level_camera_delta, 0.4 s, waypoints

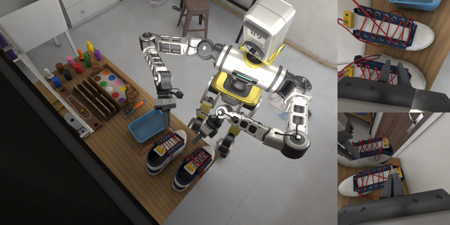R 35 836 400, 9 56 -82, -53 -67 -52, 3. L 179 947 373, -50 79 -36, 52 61 60, 18. Base. Camera 1859, 5 87 49, 100 -5 0

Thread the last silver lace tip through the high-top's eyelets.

R473383540472497497497 L500500500500500500500 B500500500
